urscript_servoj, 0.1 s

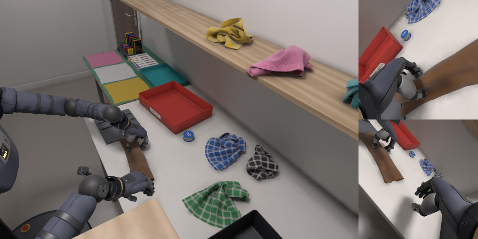R joints 60 79 -59 123 67 -52 22, 504 -289 902, 17 1 -99, 89 43 16, 23, tips 15 28 124, 20 65 125, 4 66 125, -12 66 122, -27 68 110. L joints 60 12 -60 90 31 -95 58, 581 4 822, -11 0 -99, -99 0 11, 40, tips 15 -9 124, 24 -64 125, 6 -63 127, -10 -41 66, -21 -39 60. Torso joints 587. Base. Camera 429 -760 1588, 33 71 -62, 91 -42 1
servoj([1.0472, 1.3781, -1.0242, 2.1542, 1.1771, -0.9048, 0.3810]) # right
rq_move(194) # right
set_thumb([0.015, 0.028, 0.124]) # right
set_index([0.020, 0.065, 0.125]) # right
set_middle([0.004, 0.066, 0.125]) # right
set_ring([-0.012, 0.066, 0.122]) # right
set_little([-0.027, 0.068, 0.110]) # right
servoj([1.0431, 0.2116, -1.0476, 1.5747, 0.5444, -1.6612, 1.0135]) # left
rq_move(149) # left
set_thumb([0.015, -0.009, 0.124]) # left
set_index([0.024, -0.064, 0.125]) # left
set_middle([0.006, -0.063, 0.127]) # left
set_ring([-0.010, -0.041, 0.066]) # left
set_little([-0.021, -0.039, 0.060]) # left
set_torso([0.587])
set_base([0.000, 0.000, 0.0000])

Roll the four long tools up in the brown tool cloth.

servoj([1.0474, 1.3777, -1.0242, 2.1534, 1.1776, -0.9050, 0.3803]) # right
rq_move(195) # right
set_thumb([0.015, 0.027, 0.124]) # right
set_little([-0.028, 0.068, 0.110]) # right
servoj([1.0419, 0.2120, -1.0486, 1.5746, 0.5437, -1.6595, 1.0141]) # left
rq_move(214) # left
set_thumb([0.016, -0.030, 0.122]) # left
set_index([0.022, -0.054, 0.123]) # left
set_middle([0.006, -0.054, 0.123]) # left
set_ring([-0.010, -0.041, 0.063]) # left
set_little([-0.020, -0.039, 0.057]) # left
